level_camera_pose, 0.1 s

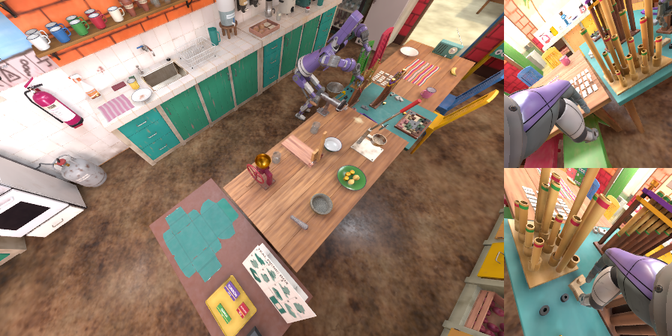R 1090 1274 1662, -1 100 1, 97 1 -25, 14, tips 15 26 124, 15 68 125, 6 44 74, -10 40 66. L 1250 1213 2062, 0 100 1, -69 0 73, 21, tips 15 -21 125, 15 -71 125, 6 -44 74, -10 -40 67. Base. Camera 2131, -4 89 46, 100 5 0
R773819666499600501597501475014t500500500i500500500m500500500r500500500 L812803766500600501431500573021t500500500i500500500m500500500r500500500 B500500500

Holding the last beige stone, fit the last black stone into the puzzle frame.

R782824663500600500596500473014 L812803766500600500431500573016t500497500i500504500
